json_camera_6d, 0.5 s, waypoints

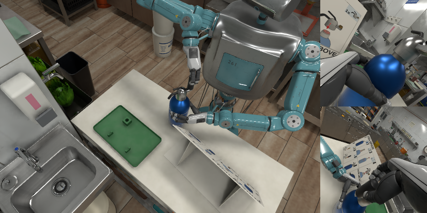R 137 -121 924, -1 62 78, 4 78 -62, 33, tips 15 23 124, 24 71 125, 6 71 125. L 98 5 1070, -68 -54 49, 73 -57 38, 94, tips 15 9 124, 21 -100 125, 4 -99 127. Camera 1030, 2 -55 -83
{"right": {"position": [0.137, -0.121, 0.924], "rotation": [0.999, -0.028, 0.029, 0.040, 0.780, -0.624], "gripper": 0.033, "thumb": [0.015, 0.023, 0.124], "index": [0.024, 0.071, 0.125], "middle": [0.006, 0.071, 0.125]}, "left": {"position": [0.098, 0.005, 1.070], "rotation": [-0.077, -0.617, -0.783, 0.727, -0.573, 0.380], "gripper": 0.094, "thumb": [0.015, 0.009, 0.124], "index": [0.021, -0.100, 0.125], "middle": [0.004, -0.099, 0.127]}}

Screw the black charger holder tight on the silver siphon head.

{"right": {"position": [0.137, -0.119, 0.923], "rotation": [0.525, -0.715, 0.462, 0.848, 0.398, -0.349], "gripper": 0.032, "thumb": [0.015, 0.023, 0.124], "index": [0.024, 0.071, 0.125], "middle": [0.006, 0.071, 0.125]}, "left": {"position": [0.098, 0.006, 1.070], "rotation": [-0.075, -0.619, -0.782, 0.727, -0.571, 0.382], "gripper": 0.079, "thumb": [0.012, -0.029, 0.127], "index": [0.021, -0.079, 0.128], "middle": [0.005, -0.081, 0.127]}}
